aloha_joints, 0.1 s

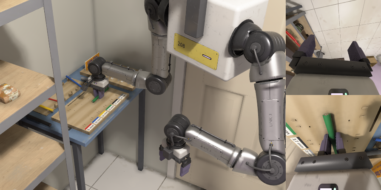R joints -7 -1 67 99 5 -94 92, 139 -555 831, 0 -1 -100, 36 -93 1, 17. L joints 18 33 -64 124 31 -101 71, 275 110 933, 0 0 -100, 0 100 0, 94. Torso joints 525. Base. Camera 1010 742 1903, -55 -61 -57, -75 66 2
[0.310, 0.569, -1.118, 2.172, 0.533, -1.755, 1.239, 1.00, -0.114, -0.026, 1.163, 1.721, 0.088, -1.646, 1.614, 0.18, 0.525, 0.000, 0.000, 0.000]

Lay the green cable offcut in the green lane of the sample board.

[0.310, 0.569, -1.118, 2.172, 0.533, -1.755, 1.239, 1.00, -0.114, -0.026, 1.163, 1.721, 0.088, -1.647, 1.614, 0.00, 0.525, 0.000, 0.000, 0.000]
